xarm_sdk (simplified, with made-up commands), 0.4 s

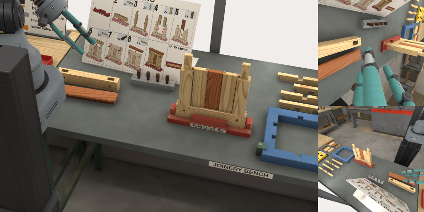R 502 -5 985, -1 -71 -70, 69 -51 51, 53. Base. Camera -828 -593 1914, 74 18 -64, 26 -97 3
arm.set_servo_cartesian([502.3, -5.0, 984.7, 143.8, 29.8, 33.7])
arm.set_gripper_position(353)
base.move(0.0, 0.0, 0.0)

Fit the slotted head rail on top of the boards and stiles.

arm.set_servo_cartesian([508.8, 23.9, 907.9, 148.0, 40.6, 46.1])
base.move(0.0, 0.2, 0.0)
